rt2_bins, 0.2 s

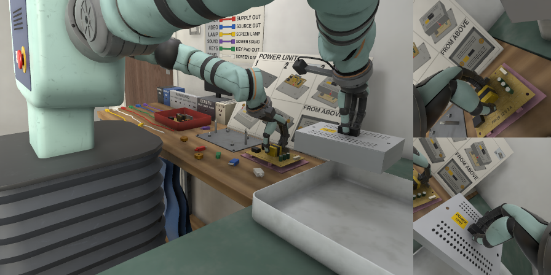R 438 -411 964, 0 0 -100, 100 10 0, 9, tips 12 28 104, 20 50 105, 5 50 105. L 462 -202 857, 0 0 -100, -100 0 0, 40, tips 12 -13 104, 20 -66 105, 5 -66 106. Base. Camera -141 -713 1144, 56 76 -32, 80 -60 -1

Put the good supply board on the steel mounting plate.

0 128 128 128 128 128 128 255 128 128 128 128 128 128 128 128 128 128 128 128 128 128 128 164 128 126 128 128 130 128 128 130 128 128 128 128
